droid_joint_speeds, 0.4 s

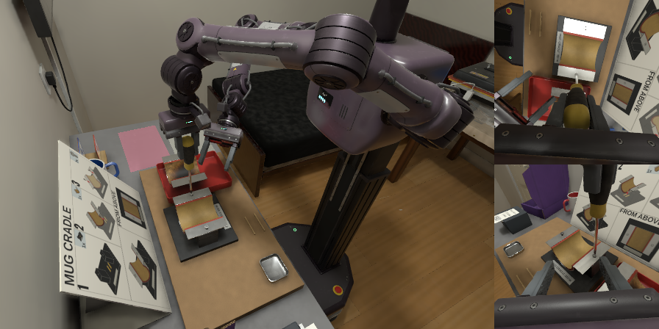R joints 54 79 -89 134 -3 -14 -115, 441 -99 170, 59 66 -46, 74 -67 0, 70. L joints 120 -9 -118 66 -72 40 79, 524 -70 262, 0 0 -100, 100 9 0, 29. Torso joints 783. Base. Camera 666 485 735, -37 -64 -67, -90 44 8

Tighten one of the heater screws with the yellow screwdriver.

[0.00, 0.00, 0.00, 0.00, 0.00, 0.00, 0.00, 0.36, -0.04, 0.01, 0.02, 0.01, 0.00, -0.05, 2.15, 1.00, -0.002, 0.000, 0.000, 0.000]
